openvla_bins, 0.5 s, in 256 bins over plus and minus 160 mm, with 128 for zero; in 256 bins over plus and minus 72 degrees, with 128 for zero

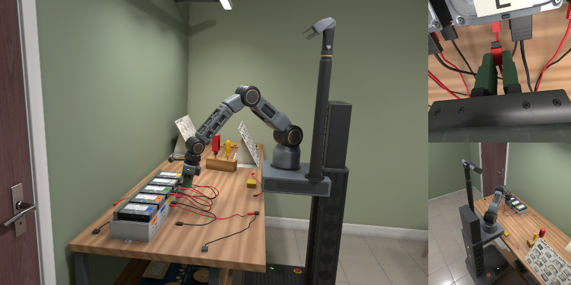R -125 194 1509, -20 96 21, 13 -19 97, 12. Base. Camera 598, 3 -98 -20

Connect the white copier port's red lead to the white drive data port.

124 128 128 128 128 127 0 128 128 128
